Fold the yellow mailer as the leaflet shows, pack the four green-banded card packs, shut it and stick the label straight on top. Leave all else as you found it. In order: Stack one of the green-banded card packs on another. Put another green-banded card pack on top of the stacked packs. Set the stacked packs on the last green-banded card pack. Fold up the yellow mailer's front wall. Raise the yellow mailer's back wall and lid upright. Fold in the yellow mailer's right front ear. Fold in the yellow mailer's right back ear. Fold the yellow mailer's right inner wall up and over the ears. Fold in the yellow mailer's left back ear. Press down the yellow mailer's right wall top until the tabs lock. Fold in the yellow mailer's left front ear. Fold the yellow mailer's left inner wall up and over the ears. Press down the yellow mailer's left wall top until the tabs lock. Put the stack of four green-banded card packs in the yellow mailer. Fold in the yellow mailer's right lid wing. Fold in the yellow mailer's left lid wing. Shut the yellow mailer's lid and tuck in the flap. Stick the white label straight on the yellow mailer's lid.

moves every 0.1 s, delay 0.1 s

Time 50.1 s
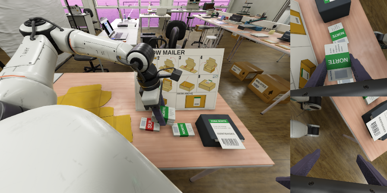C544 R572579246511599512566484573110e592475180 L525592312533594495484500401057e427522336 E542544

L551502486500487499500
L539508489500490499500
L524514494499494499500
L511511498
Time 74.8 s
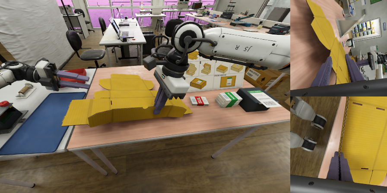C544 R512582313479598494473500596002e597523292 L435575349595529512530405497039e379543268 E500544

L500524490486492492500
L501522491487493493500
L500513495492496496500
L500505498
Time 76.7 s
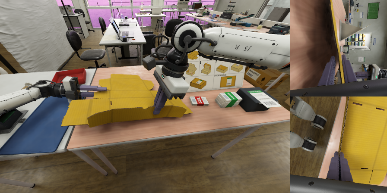C544 R512582312479598494473500596002e597523292 L455589351597520517517403518019e380551268 E500544

L517505505
L505502501
hold
L499500500500500500480
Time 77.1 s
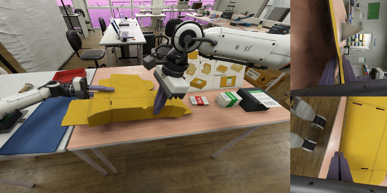C544 R512581312479598494473500596002e597523292 L461591353596520518517403518019e383553271 E500544

hold
hold
hold
hold
L500499500
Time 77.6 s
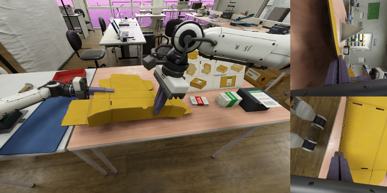C544 R512581312479598494473500596002e597523292 L461591353596520517517403518002e383553271 E500544

hold
hold
hold
R500501500500501500500 L501498501508502501500
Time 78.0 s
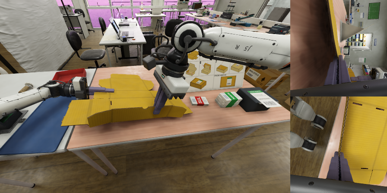C544 R512581312479598494473500596002e597523292 L461591353596520517517403518002e383552271 E500544

R500503499501501500500 L503495501515504503500
R499504498501502500500 L503495501518505503500
R499504497501502499500 L504496501518506503500
R498504498501502499500 L504497500519506502500
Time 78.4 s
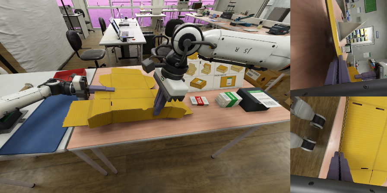C544 R512583312480598496474499597002e597523292 L462589353596521516522402497002e384553272 E500544

R498504498501502499500 L503498499519505502500
R498505497501502500500 L503498498519505502500
R498505497502503500500 L504498498519506502500
R498505497502503499500 L504499498519506502500
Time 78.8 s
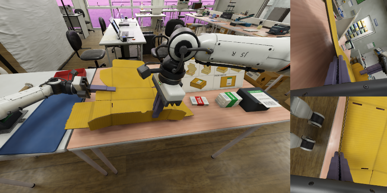C544 R511585311483599499477497597002e596522293 L464588353597520514524408469002e385554272 E500544

R498505497501503499500 L504500497519506502500
R498506497501503499500 L504500497520505502500
R498506497502503499500 L504500496520505501500
R497506497502503499500 L503501496519505501500e501502501
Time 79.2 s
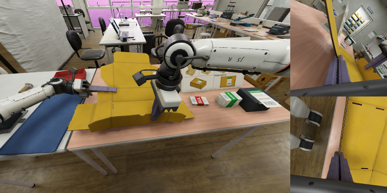C544 R510588309486599502481495598002e594522293 L466587352597519512522421443002e386556272 E500544

R497506497502503499500 L503502495519505501500
R497506497501503499500 L504502495519505500500
R497506497502503499500 L504503495519505500500
R497507496502504499500 L503503494519505500500
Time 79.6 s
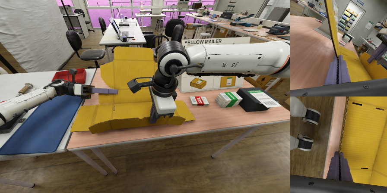C544 R509591308490599506485493599002e591522294 L467588350598517510518440422002e386558272 E500544

R497507496502503499500 L503504493520505500500
R497507497502503499500 L503505493520504499500
R497508496502504498500 L502506494519504499500
R496508496502504498500 L502506494519505499500
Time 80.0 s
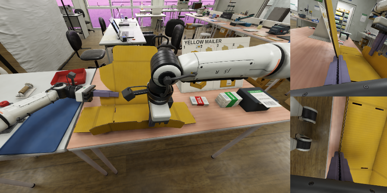C544 R508595306494599510490489599002e588521296 L468590347599514507512464407002e387561271 E500544

R497508496501503498500 L502507493519504498500
R497508496501503498500 L502508493519504498500
R497507496502503498528 L501509493518503499500
R498504498 L500507496511502500500
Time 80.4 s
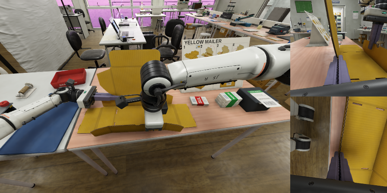C544 R507598305500599514495486599002e582521297 L470593344600509504505490401002e388566270 E500544

L500507499
L500507501501500500500
hold
hold
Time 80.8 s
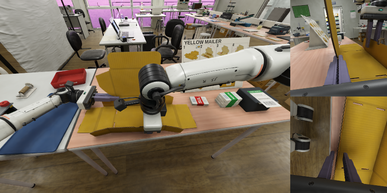C544 R506599305500599514495486599030e581521298 L469592343600508504504497400002e388566270 E500544

R501500501499500501530
R507500501494500504500
R515501501489500508500
R524501501490499512500
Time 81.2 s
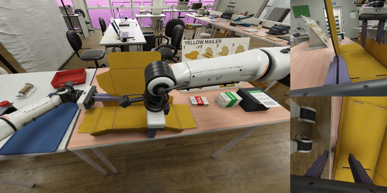C544 R509599305496600508496491600060e584523297 L470592343600508504504497400002e388567270 E500544

R530501499493499514500
R536502498496500515500e563515463
R539502499498500516500e563516453
R541502498499500517500e557516445
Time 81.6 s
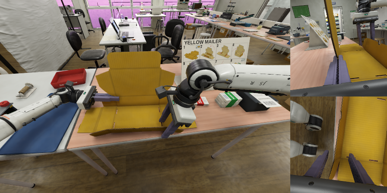C544 R523599304474596499496500600060e609530286 L469592343600508504504497400002e388567270 E500544

R541502498499500517500
R539502497499500517500
R536502493499500516500
R525502482499500516500
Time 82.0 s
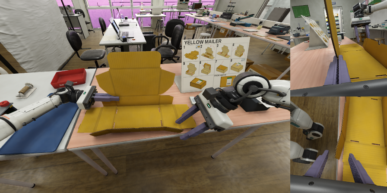C544 R540600303449586498496500600060e631537260 L469592343600508504504497400002e388566270 E500544

R513502471499499516500
R506502465499499516500
R502502465499500515500
R501501478500500509500
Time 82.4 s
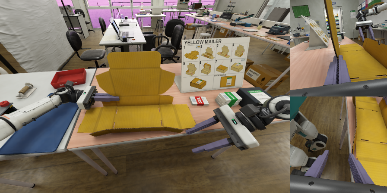C544 R546601289430571497496500600060e639538237 L469592343600509504504497400002e388566270 E500544

hold
hold
hold
hold
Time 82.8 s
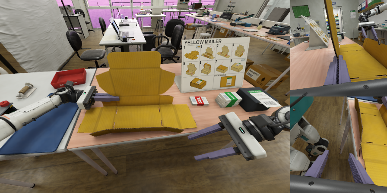C544 R546601286426567497496499600060e640537229 L469592343600508504504497400002e388567270 E500544

hold
hold
R500501502
hold
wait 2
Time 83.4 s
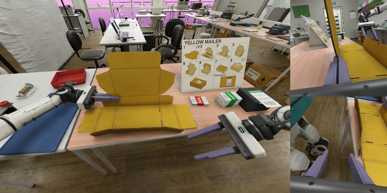C544 R546601286426567497496499600060e640537230 L469592343600508504504497400002e388567270 E500544

R481500504499500508500 L500505501
R464501510499499515500 L500502501
R469501527499499511500
R481500543e489509545
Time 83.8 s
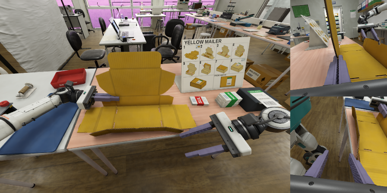C544 R537601289418557496495500600060e639540236 L470592343600509504504497400002e388566270 E500544

R480500545
R472500539
R460500523
R453500509501501500460
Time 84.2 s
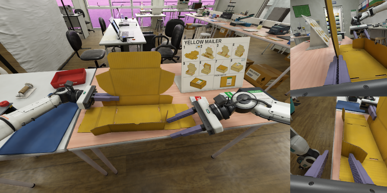C544 R526601307417556495494501600060e633544255 L469592344599509505505497400002e388566270 E500544

R460500500501501500460
R474500498501500500460
R487500499500500500500
hold
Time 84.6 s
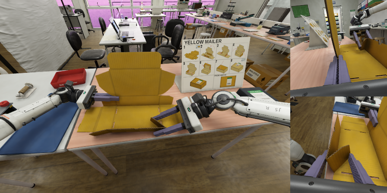C544 R511601307417556496495499600050e626545267 L469592343600509504504497400002e388566270 E500544

R500500500500500500490
R501500500500500500490
R500501500500500500490
R500501500500500500490
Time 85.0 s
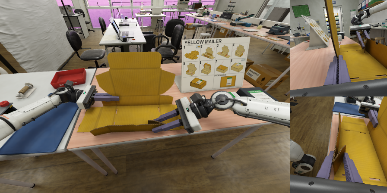C544 R510601307417556496495500600029e626545268 L469592344599509504504497400002e388566270 E500544

R500500500500500500490
R500500500500500500494
R500500500500500500490
R501500500500500500492
